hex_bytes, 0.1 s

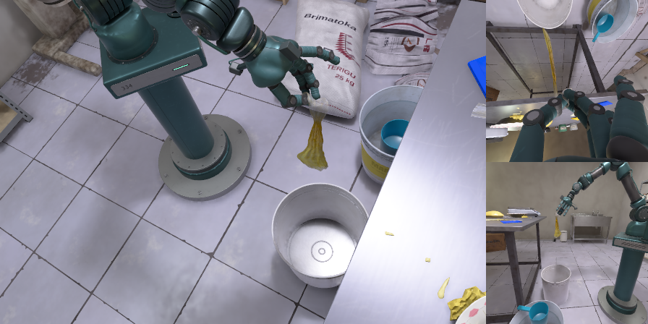R 6 574 449, 56 81 -15, 40 -10 91, 0, tips 0 -8 145, 35 80 145, 12 2 147, -12 3 148, -35 78 145. Camera 1548, -18 86 47, 98 21 0

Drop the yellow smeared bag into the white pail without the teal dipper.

8867BA8F884B88D833FFF800800800800800800800800800800800800800800800
